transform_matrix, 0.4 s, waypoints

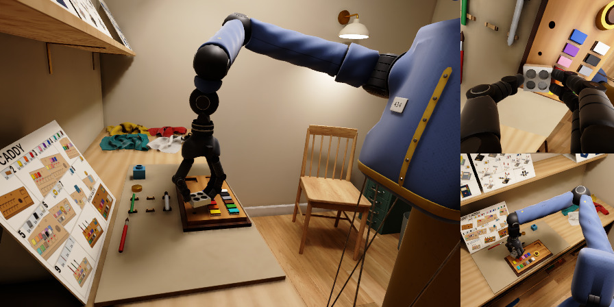R 714 -58 893, 1 0 -100, -89 -45 -1, 49, tips 0 -36 176, 15 35 178, -15 35 178. Base. Camera 740 645 1237, -15 -94 -30, -99 13 8
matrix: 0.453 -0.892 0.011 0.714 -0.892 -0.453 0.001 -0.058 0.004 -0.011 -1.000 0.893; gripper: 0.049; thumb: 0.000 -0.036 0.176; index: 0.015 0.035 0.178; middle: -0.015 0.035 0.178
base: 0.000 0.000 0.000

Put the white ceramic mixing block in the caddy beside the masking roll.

matrix: 0.269 -0.963 -0.006 0.677 -0.963 -0.268 -0.031 -0.197 0.029 0.014 -0.999 0.894; gripper: 0.034; thumb: 0.000 -0.024 0.173; index: 0.015 0.025 0.176; middle: -0.015 0.025 0.176
